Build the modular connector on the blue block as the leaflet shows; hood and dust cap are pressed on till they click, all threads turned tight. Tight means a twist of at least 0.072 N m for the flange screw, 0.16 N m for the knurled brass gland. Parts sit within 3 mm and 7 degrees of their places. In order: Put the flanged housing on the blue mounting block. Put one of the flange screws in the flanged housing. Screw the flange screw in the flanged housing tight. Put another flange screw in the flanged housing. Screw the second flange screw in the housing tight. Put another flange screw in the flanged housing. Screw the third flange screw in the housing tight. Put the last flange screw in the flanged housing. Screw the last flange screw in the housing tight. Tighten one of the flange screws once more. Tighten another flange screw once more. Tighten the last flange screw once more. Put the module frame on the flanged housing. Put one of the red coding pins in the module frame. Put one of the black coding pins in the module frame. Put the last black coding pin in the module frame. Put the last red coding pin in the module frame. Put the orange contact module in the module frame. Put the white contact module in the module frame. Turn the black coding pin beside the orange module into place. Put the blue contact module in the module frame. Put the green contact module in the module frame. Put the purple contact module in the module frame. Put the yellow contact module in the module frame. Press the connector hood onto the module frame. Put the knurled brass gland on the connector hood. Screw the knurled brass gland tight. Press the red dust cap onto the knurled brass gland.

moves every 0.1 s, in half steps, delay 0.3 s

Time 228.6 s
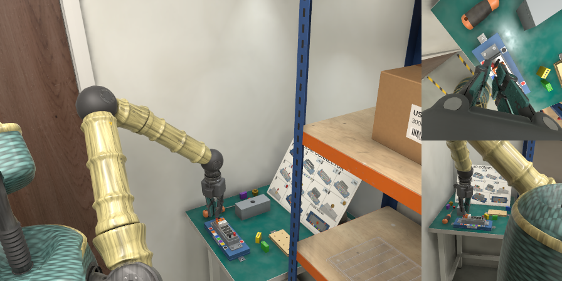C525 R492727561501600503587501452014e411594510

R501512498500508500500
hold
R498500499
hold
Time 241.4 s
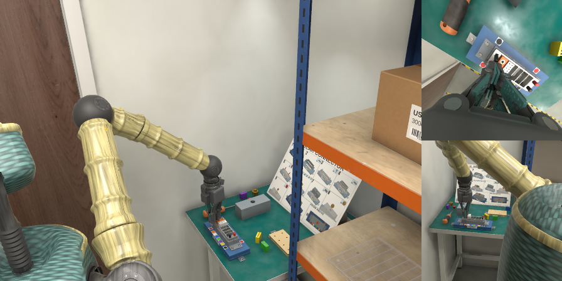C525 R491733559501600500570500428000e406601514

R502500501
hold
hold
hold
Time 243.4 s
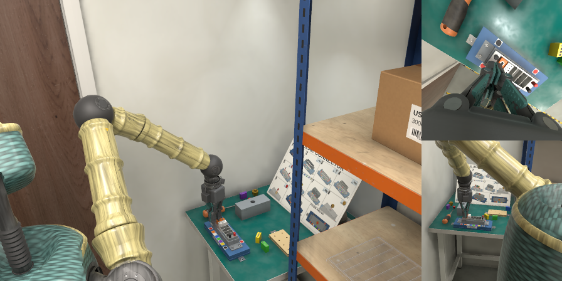C525 R492731559501600500570500428019e407600514

R583490474499514502500
R595500471499516502500
R598504470500518500500e574506525
R596504469500522500500e571512523
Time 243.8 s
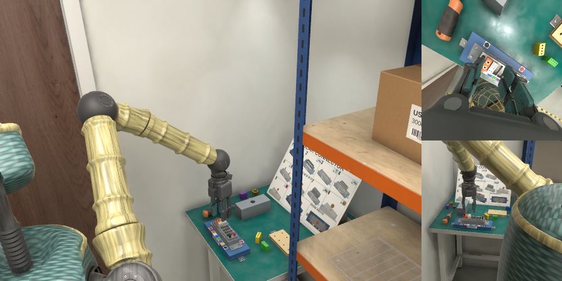C525 R501726557501600500566500425042e411598513

R596504469500524500500e573512522
R598506468501524498500e574514520
R598506470501524498500e575516519
R596504469500526500500e575518517
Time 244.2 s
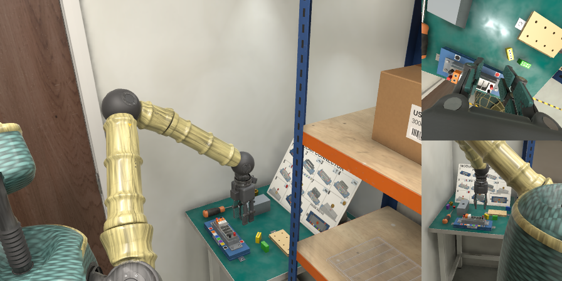C525 R525727549499600500552501415042e432599519

R596502469500526500500e576520515
R596506469500524500500e578522511
R598506470501522498500e577522509
R598504470501520498500e578524505
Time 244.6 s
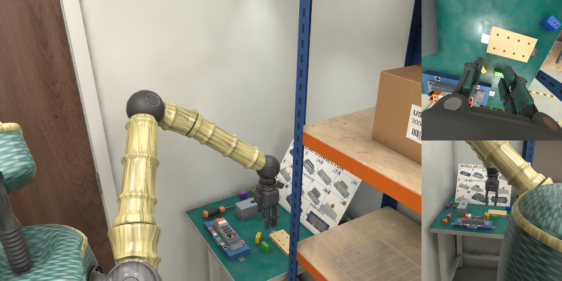C525 R544728543499600500537501407042e444602522

R595510471500518500500e581526504
R588520472500514500500e579530503
R561534480501510498500e559530505
R529548488501506498500
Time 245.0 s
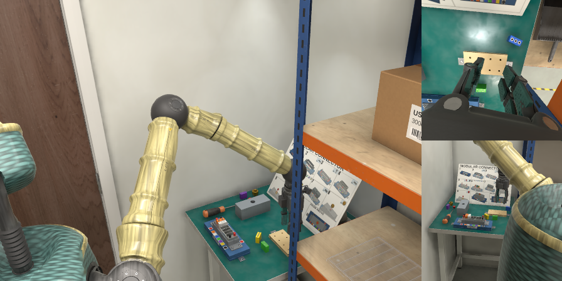C525 R568730536498600500520501402042e467609524

R508540497
R500528500
R498516499
R498508499
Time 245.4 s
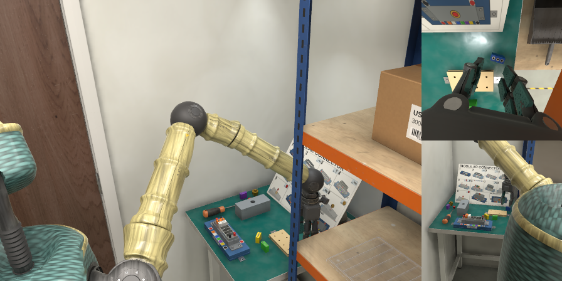C525 R577739533499600501515501401042e477615526

hold
hold
hold
hold
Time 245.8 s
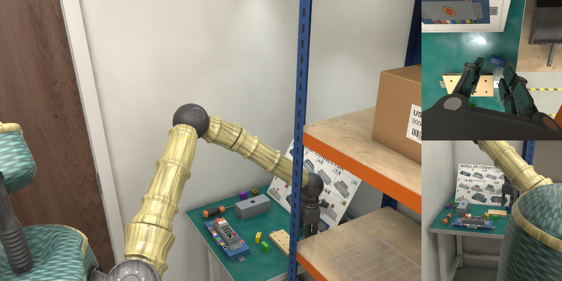C525 R577741533499600501515501401042e478616526

hold
R498496499
hold
R498498499
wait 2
R502500494
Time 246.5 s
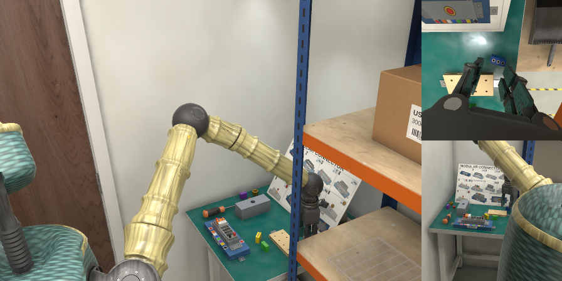C525 R577741533499600501515501401042e478616526

R507502488
R507506490
R503512497
R499516502
R498516499
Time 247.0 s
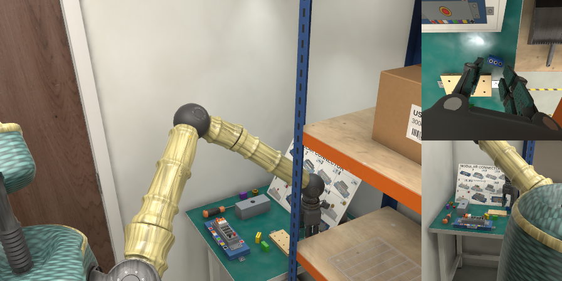C525 R578742531499600501515501401042e479616526

R498512499
R498506499
hold
hold
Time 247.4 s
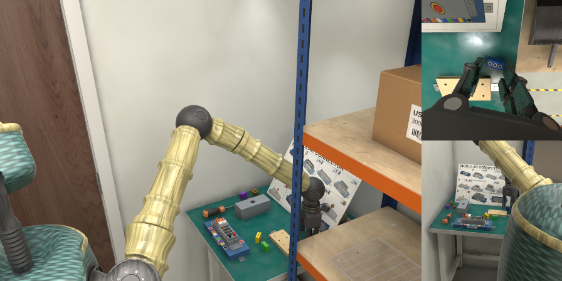C525 R578746531499600501515501401042e481618526

R501498498500500500460
R500498500500500500460
R500500500500500500460
hold
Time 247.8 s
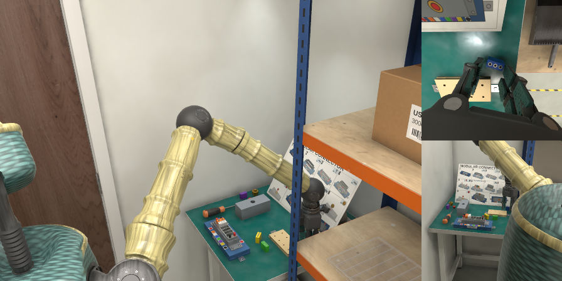C525 R578746531499600501515501401041e481618526

hold
hold
R496480498
R491462501501496498500
R466452508501484498500
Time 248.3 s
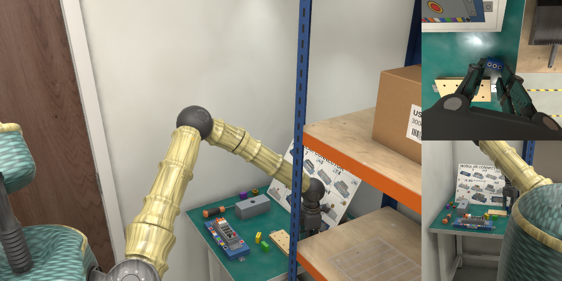C525 R578746531499600501515501401031e481618526

R438454513500470500500
R421462519500456500500
R413472520500446500500e436452482
R414476518498440499500e439454479
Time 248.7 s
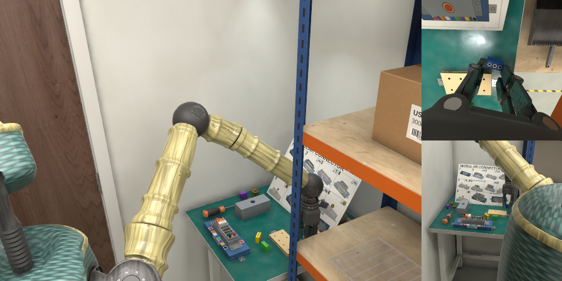C525 R575740532500600501520501402031e476613525

R416478519498438499500e451450473
R419478518499436502500e460448466
R421478517499434502500e465450464
R423478517500432500500e466452462
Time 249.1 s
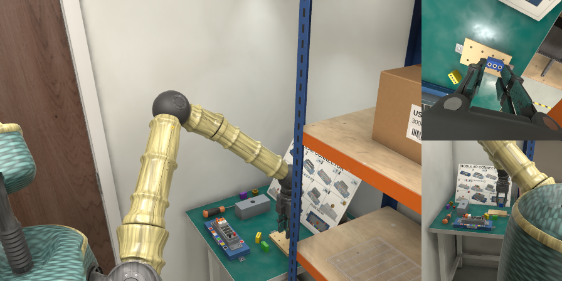C525 R557733536500600501556501417031e463601520

R423480517500434500500e469454461
R421480517499434502500e471456460
R421478517499434502500e474458459
R419478518502436501500e472460458
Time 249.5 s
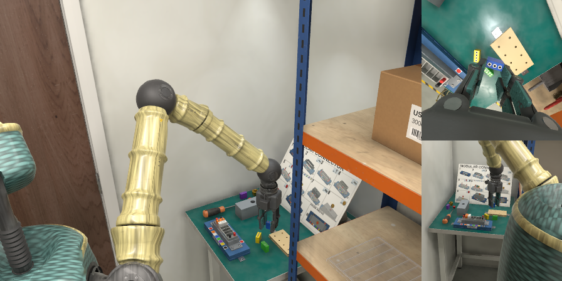C525 R538728541500600501592500460031e452588510

R413478520502438501500e470462459
R409478520500442500500e464468461
R411486521499450502500
R433512515499464502500
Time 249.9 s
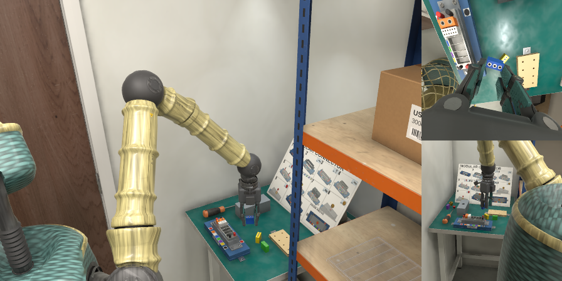C525 R520723545500600501600500509031e445579501

R459536509499478502500
R483544504499490502500
R497536501
R498518499
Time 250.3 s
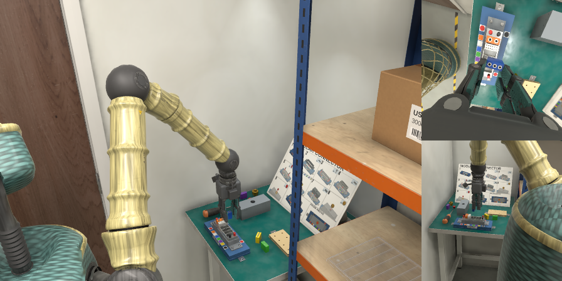C525 R504722548500600501592500540031e440576497

R498504499
R500500500
hold
hold
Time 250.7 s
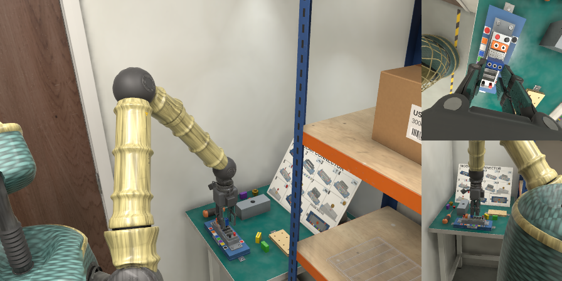C525 R502730549499600500590501544031e443579501

hold
hold
R498502499501500498500
R500504500
